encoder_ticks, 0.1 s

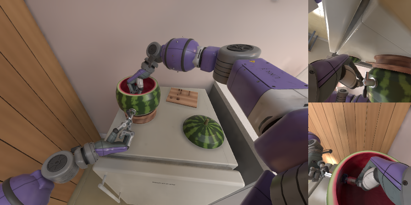R joints 119 48 -97 69 129 -70 -22, 551 -201 120, -46 22 -86, 67 72 -17, 0, tips 13 44 123, 16 53 126, 7 45 63, -10 43 56. L joints 75 37 -77 108 133 -19 144, 447 -114 106, 48 -81 34, 52 57 63, 0, tips 10 -38 125, 17 -48 125, 6 -44 68, -10 -41 61. Torso joints 413. Base. Head -33 41. Camera 164 -46 451, 63 -41 -66, -55 -84 0
3398,2593,943,2834,3516,1247,1798,0,13,44,123,16,53,126,7,45,63,-10,43,56,2896,2470,1176,3278,3564,1837,3682,0,10,-38,125,17,-48,125,6,-44,68,-10,-41,61,413,0,0,2048,1671,2514

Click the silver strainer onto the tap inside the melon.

3393,2583,948,2813,3523,1231,1786,0,17,60,116,21,30,116,7,45,63,-10,43,56,2894,2471,1177,3279,3563,1843,3681,0,16,-47,122,19,-42,122,6,-44,68,-10,-41,60,413,0,0,2048,1672,2514
